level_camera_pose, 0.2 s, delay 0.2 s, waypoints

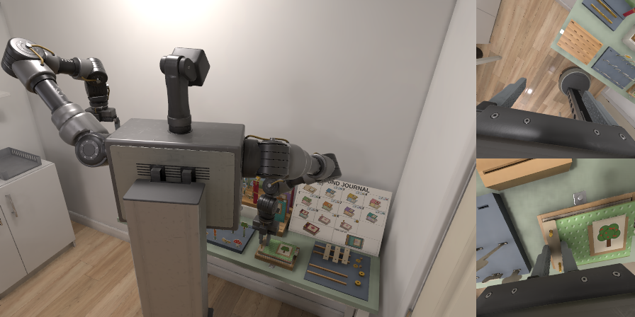R 145 947 1046, 0 100 0, 91 0 -41, 21. L -557 506 1193, 0 100 0, 100 0 -8, 110. Base. Camera 1797, 1 45 89, 100 -3 0
R536737512500600500591500459021 L361626548500600500600500492110 B500500500

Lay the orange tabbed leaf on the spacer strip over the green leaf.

R536732512500600500591500459029 B500500501
